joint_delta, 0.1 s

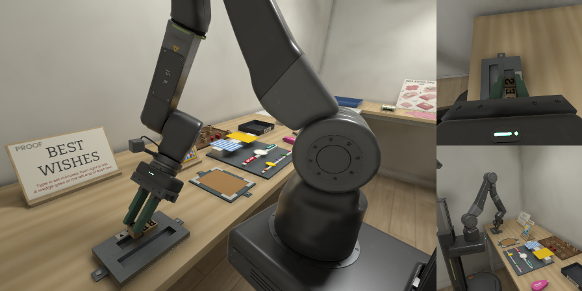R joints -26 44 113 76 40 37, 314 258 52, -12 63 -77, 98 19 0, 24. Torso joints 472. Base. Camera -80 370 380, 71 -60 -37, -64 -77 4

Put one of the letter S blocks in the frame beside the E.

R502508497500501492494 B500500500
